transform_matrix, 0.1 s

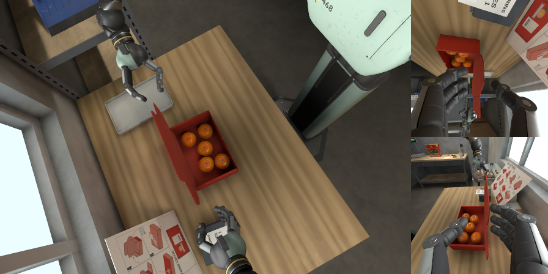R 599 -176 1117, 2 91 -41, 100 0 4, 41, tips 0 -31 145, 23 28 147, 0 28 147, -23 28 147. L 620 236 1018, 9 -71 -70, 100 7 6, 43, tips 0 31 145, 23 -30 146, 0 -29 146, -23 -29 146. Base. Camera 547 215 1716, -4 -29 -96, -88 47 -11
right matrix: -0.036 0.999 0.021 0.599 0.407 -0.004 0.913 -0.176 0.913 0.041 -0.407 1.117; gripper: 0.041; thumb: 0.000 -0.031 0.145; index: 0.023 0.028 0.147; middle: 0.000 0.028 0.147; ring: -0.023 0.028 0.147
left matrix: -0.003 0.996 0.093 0.620 0.705 0.068 -0.706 0.236 -0.710 0.063 -0.702 1.018; gripper: 0.043; thumb: 0.000 0.031 0.145; index: 0.023 -0.030 0.146; middle: 0.000 -0.029 0.146; ring: -0.023 -0.029 0.146
base: 0.000 0.000 0.000

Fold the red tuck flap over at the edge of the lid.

right matrix: 0.074 0.997 0.035 0.619 0.351 -0.058 0.935 -0.183 0.934 -0.057 -0.354 1.098; gripper: 0.034; thumb: 0.000 -0.027 0.145; index: 0.023 0.026 0.147; middle: 0.000 0.025 0.147; ring: -0.023 0.026 0.147
left matrix: 0.077 0.997 0.003 0.636 0.626 -0.046 -0.778 0.233 -0.776 0.062 -0.628 1.021; gripper: 0.038; thumb: 0.000 0.024 0.143; index: 0.023 -0.026 0.146; middle: 0.000 -0.026 0.146; ring: -0.023 -0.026 0.146
